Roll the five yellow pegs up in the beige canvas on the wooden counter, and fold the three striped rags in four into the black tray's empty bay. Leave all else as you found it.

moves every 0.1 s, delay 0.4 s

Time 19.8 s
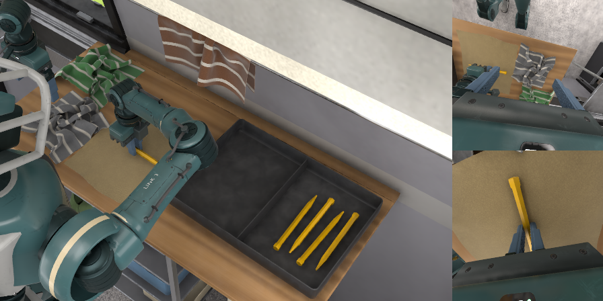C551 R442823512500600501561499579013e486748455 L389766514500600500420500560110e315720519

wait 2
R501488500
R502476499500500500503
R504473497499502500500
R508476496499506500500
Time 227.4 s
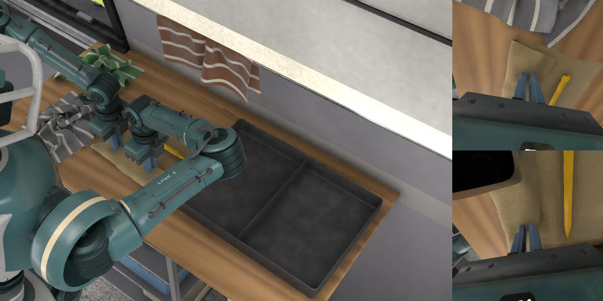C551 R454819495500600500561500579008e501738442 L430820513500600500561499579007e366733536

hold
L498502498
R499502499 L497502495
R498501498 L496502494
R498502497 L495502495
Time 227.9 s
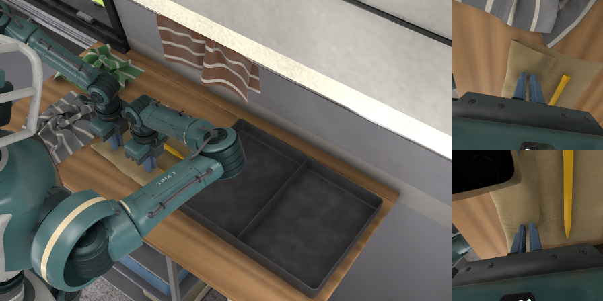C551 R454819495500600500561500579008e501738442 L430820513500600500561499579007e366733536

R499502497 L495501495
R499501497 L495502494
R498502498 L496502494
R498502498 L496501495
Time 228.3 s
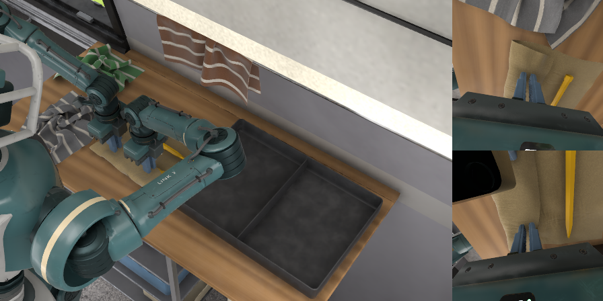C551 R453819494500600500561500579008e501738442 L429820511500600501561499579007e366733536

R498501497 L495501495
R499502497 L495502494
R499502498 L496502494
R499501498 L495502495
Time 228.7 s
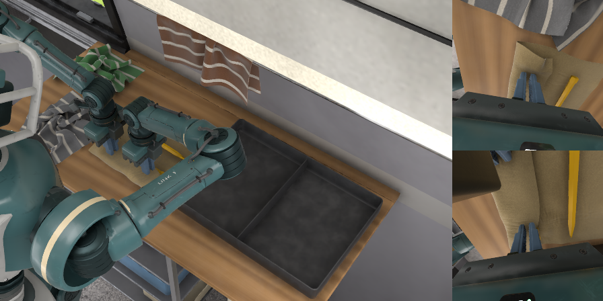C551 R453819493500600500561500579008e501738442 L427820509500600500561499579007e365733537

R498502498 L495502495
R498502498 L496502495
R498502497 L495502494
R499501497 L495502494
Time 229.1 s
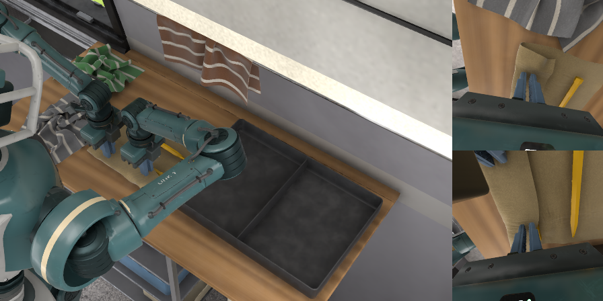C551 R452819492500600500561500579008e501738442 L425820507501600501561499580007e365733537

R499502497 L495502495
R499502498 L496502495
L497502497
hold
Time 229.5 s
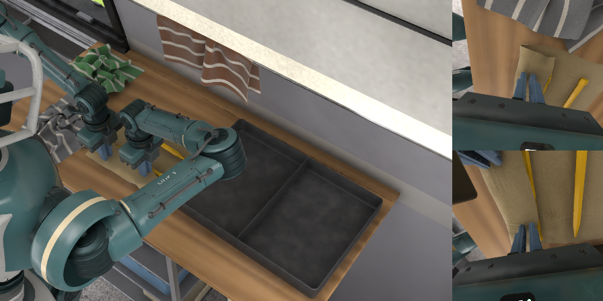C551 R451819491500600500561500579008e501738442 L424820505501600501561499579007e364733537

hold
hold
hold
hold
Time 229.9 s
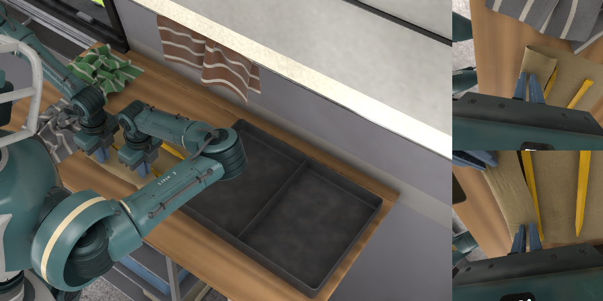C551 R451819490500600500561500579008e501738442 L422820502501600501561499579008e364733537

hold
hold
hold
hold
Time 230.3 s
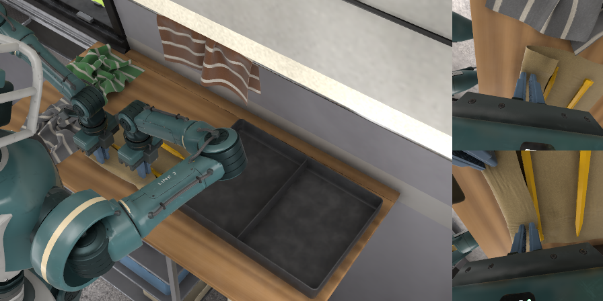C551 R451819490500600500561500579008e501738442 L422820502501600501561499579007e364733537

hold
hold
hold
hold
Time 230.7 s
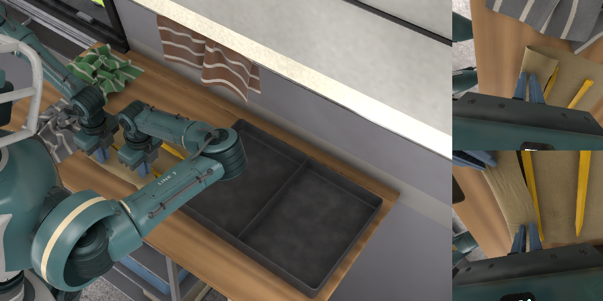C551 R451819490500600500561500579008e501738442 L422820502501600501561499579007e364733537

R501494500500500500504 L500493502499500501504
R502486501500500500507 L500486503499500501508
R502486502 L502486504
R503491503500500499504 L503491505500500500504
R505496506 L506495509
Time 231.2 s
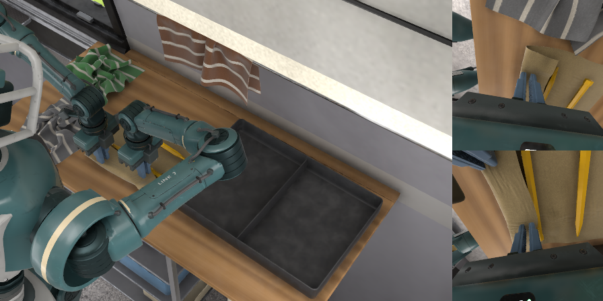C551 R451819490500600500561500579008e501738442 L422820502500600500561500579007e364733537

R506499508501499499505 L508498512501500499504
R508501510502500499500 L510500515
R510501513502500499504 L513501518502500499504
R513500515502500498500 L515500520e506498499
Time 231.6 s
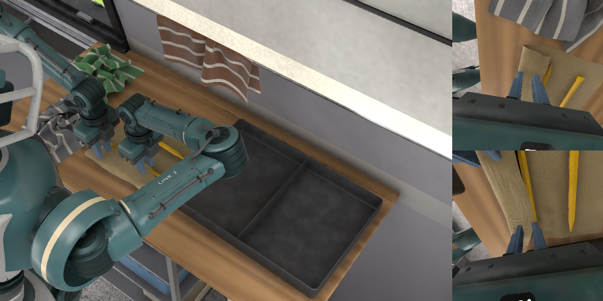C551 R452814492501600500561499579019e501735441 L423815504500600500561500579019e362730537

R514500517502500498504 L516500522501500499505
R515500519502500498500 L517500524502500499500
R515500520502500499505e496500505 L518500525502500499504
R516500520502500499500 L518500525
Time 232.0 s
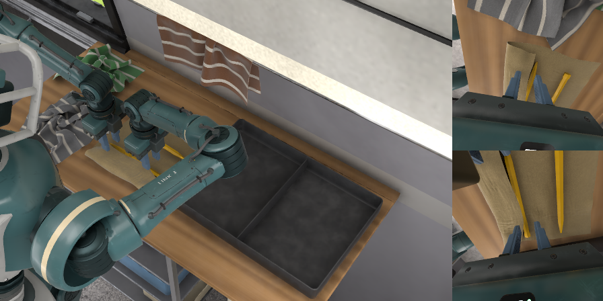C551 R456814497502600503560496580028e501736441 L428815511501600502561498579027e363731537

R516500520502500498503 L518500524501500499503
R515501519 L516500523
R515501519 L515501522
R515502519499500502500 L515502521499500501500
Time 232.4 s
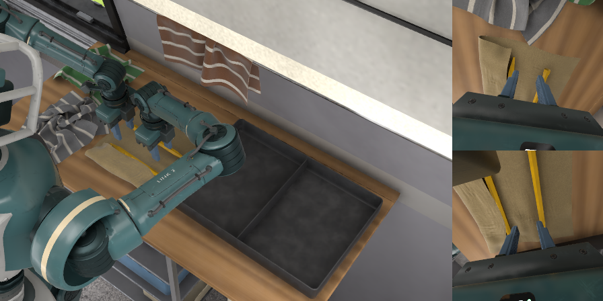C551 R462814505504600505560493579037e500736442 L436815522502600504561496579037e366731536

R516504520497500503500 L515503521497500502500
R516506519495500503500 L514505519497500502500
R513507517495500503500 L512507517497500502500e516507494
R509508512497500503500e488509511 L508508512498500502500
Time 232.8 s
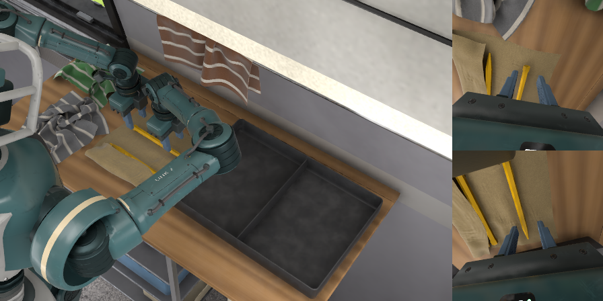C551 R469814513505600506560492579040e498738445 L443815532502600504561496579040e370734535

R505509507498500502500 L505508507498500501500
R503511503499500501500 L502512503
R501515500 L501515501
R501509500 L501510501
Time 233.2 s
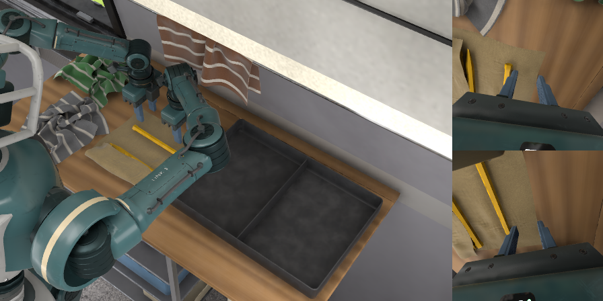C551 R475817521500600500560500580040e493744450 L448818540499600499561502579040e378738533

R500503500
hold
hold
hold
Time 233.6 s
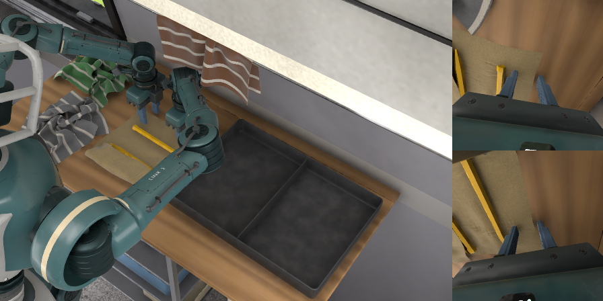C551 R476822522498600498560503580040e490747452 L449823541498600497561503579040e381741532

R500501500 L500501500
R500503500 L500503500
R500504500 L500504500
R500503500 L500503500
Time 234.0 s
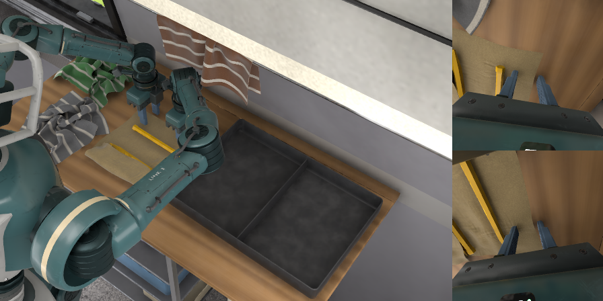C551 R476822522498600498560502580040e490747452 L449823541498600497561503579040e381742532

R500504500 L500503500
L500504500
L500505500
hold
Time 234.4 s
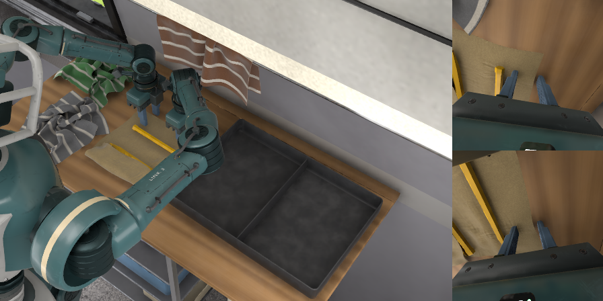C551 R476823522498600498560502580040e490748452 L449824541498600497561503579040e381742532

hold
R499504500499500500500
R499504500498500501500 L499504500499500501500
R499505500498500502500
R499505499
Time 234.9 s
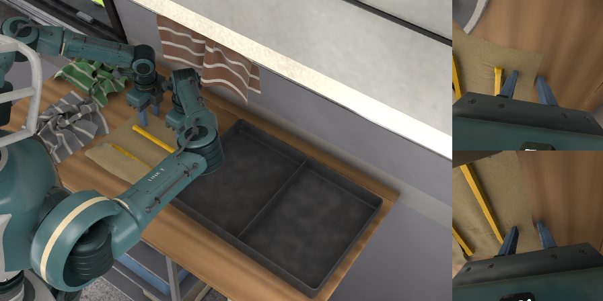C551 R476823522498600498560502580040e490748452 L449824541498600498561503579039e381743532

R499505499499500501492 L500504500499500501492
R499504499 L499504499
hold
hold
